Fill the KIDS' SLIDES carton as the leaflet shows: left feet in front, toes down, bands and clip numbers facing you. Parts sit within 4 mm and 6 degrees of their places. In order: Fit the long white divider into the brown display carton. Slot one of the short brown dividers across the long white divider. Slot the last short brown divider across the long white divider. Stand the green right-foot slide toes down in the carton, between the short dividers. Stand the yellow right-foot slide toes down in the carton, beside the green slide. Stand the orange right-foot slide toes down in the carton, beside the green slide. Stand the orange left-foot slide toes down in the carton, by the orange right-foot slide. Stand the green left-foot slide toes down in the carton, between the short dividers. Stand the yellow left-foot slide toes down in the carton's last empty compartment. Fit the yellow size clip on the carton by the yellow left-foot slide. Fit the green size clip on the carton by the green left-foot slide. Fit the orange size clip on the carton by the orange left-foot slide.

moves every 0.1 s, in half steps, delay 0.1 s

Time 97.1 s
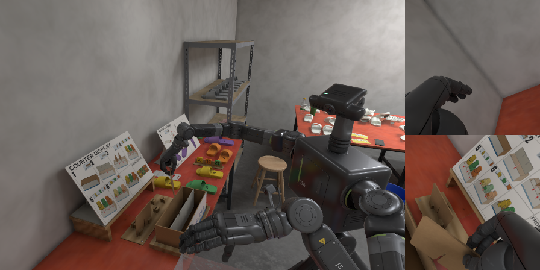C524 R464655493514599495406511467000t516542623i521555624m503554622r490540566l479539559e547616543 L501609344443582495582557507096t515512623i521394624m504394625r487393622l472396602e593632304

R540488469503436508500e506498507
R540490469501436512500e508502508
R538492469501438512500e507504505
R537494470501438513500
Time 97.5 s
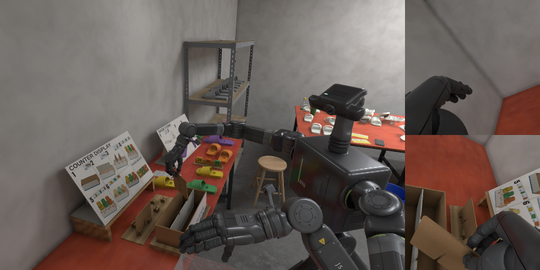C524 R471653487508600501429506429000t516542623i521555624m503554622r490540566l479539559e549616544 L501609344443582495582557506096t515512623i521394624m504394625r487393622l472396602e593632304

R534496471500440515500
R530500476500448515500
R525502483500458511500
R518504488499470508500
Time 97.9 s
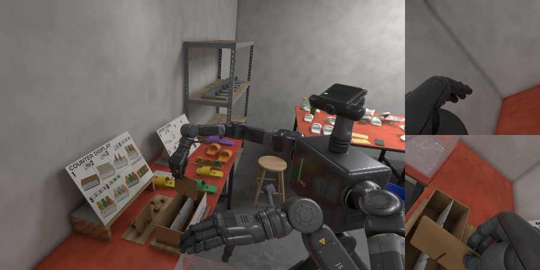C524 R477653482497600503460501408000t516542623i521555624m503554622r490540566l479539559e549618545 L501609344443582495582557507096t515512623i521394624m504394625r487393622l472396602e593632304

R512504492499482506500
hold
R503498499500498500500
hold
